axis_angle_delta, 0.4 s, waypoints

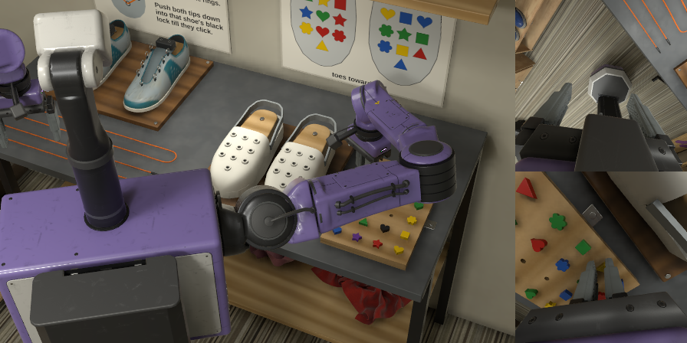R 434 -526 17, 0 0 -100, 90 43 0, 16. L 439 175 246, 0 0 -100, 0 -100 0, 94. Base. Camera -782 -146 1263, 71 -8 -70, -15 -99 -4

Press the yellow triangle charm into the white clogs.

right position: 0.1 0.2 3.5; gripper: 0.0
left position: 0.0 0.0 0.0
base: 0.0 0.0 0.0
